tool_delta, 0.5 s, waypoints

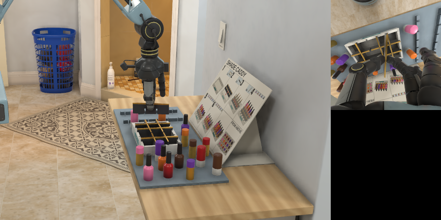R -30 586 1678, 5 99 9, 11 -10 99, 0, tips 0 -13 175, 30 97 175, 0 9 177, -30 95 176. Camera 738, 1 34 94, 100 -4 0

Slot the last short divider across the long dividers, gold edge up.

R470449539498502464500t500510496i500498501m500484493r500500500
